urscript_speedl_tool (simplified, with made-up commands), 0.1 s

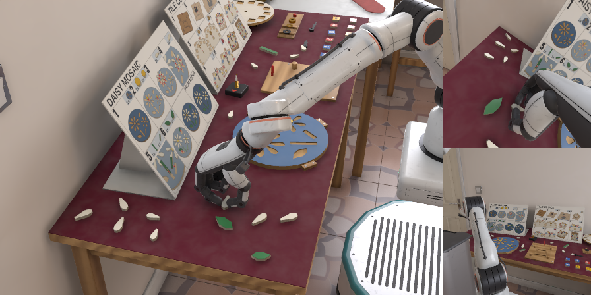R -21 968 1034, 11 99 -5, -88 12 46, 3, tips 24 47 155, 26 80 157, 9 61 105, -14 57 94, -30 56 84. Base. Camera 969, -2 61 79, 100 3 0

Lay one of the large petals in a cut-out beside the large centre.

speedl(in_tool([0.000, -0.005, -0.049, 0.00, 0.00, 0.00]), a=5)
rq_move(255)
set_thumb([-0.002, 0.029, 0.001])
set_index([0.005, -0.017, 0.002])
set_middle([0.000, 0.000, -0.011])
set_ring([0.000, -0.010, -0.001])
set_little([0.001, 0.000, -0.011])
set_base([0.000, 0.000, 0.00])
